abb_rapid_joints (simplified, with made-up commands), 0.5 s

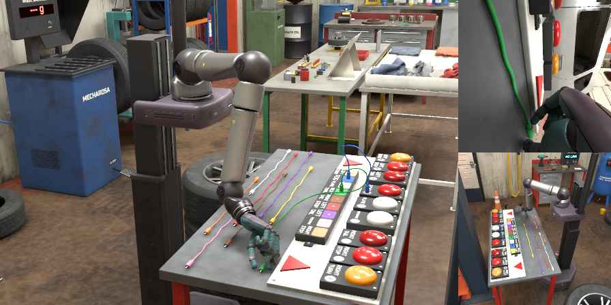R joints 34 83 -17 92 -6 -60 -38, 455 -435 13, 14 -76 -64, 99 7 14, 12, tips 13 28 124, 15 66 125, 6 43 74, -10 41 66, -21 39 60. Torso joints 878. Base. Camera 877 -1640 764, -37 87 -33, 92 38 -2
MoveAbsJ [34.4,83.2,-17.0,92.1,-6.5,-60.4,-37.6], v10, fine, tool0;
g_MoveTo 11.9;
Set_thumb [12.7,28.1,124.0];
Set_index [15.2,66.5,125.5];
Set_middle [6.4,43.4,74.2];
Set_ring [-9.6,40.5,66.2];
Set_little [-21.3,39.3,59.8];
Set_torso [878.3];
Set_base [0.0,0.0,0.0];

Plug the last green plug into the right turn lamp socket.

MoveAbsJ [34.6,84.4,-16.9,91.0,-6.4,-60.4,-37.6], v20, fine, tool0;
g_MoveTo 0.0;
Set_thumb [14.7,34.3,124.7];
Set_index [16.3,56.1,125.6];
Set_middle [6.3,43.5,74.4];
Set_ring [-9.6,40.5,66.4];
Set_little [-20.7,39.1,59.3];
Set_base [-0.1,0.1,0.0];
